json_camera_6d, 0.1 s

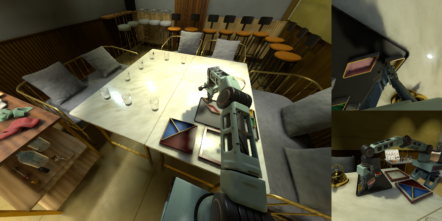R 368 -85 932, 22 57 79, -39 -69 61, 2. Base. Camera 677, 0 -67 -74
{"arm": {"position": [0.368, -0.085, 0.932], "rotation": [-0.893, 0.444, -0.070, -0.391, -0.691, 0.608], "gripper": 0.002}, "base": [0.000, 0.000, 0.000]}

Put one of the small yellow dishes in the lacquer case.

{"arm": {"position": [0.368, -0.092, 0.923], "rotation": [-0.894, 0.443, -0.071, -0.391, -0.691, 0.608], "gripper": 0.000}, "base": [0.000, 0.000, 0.000]}
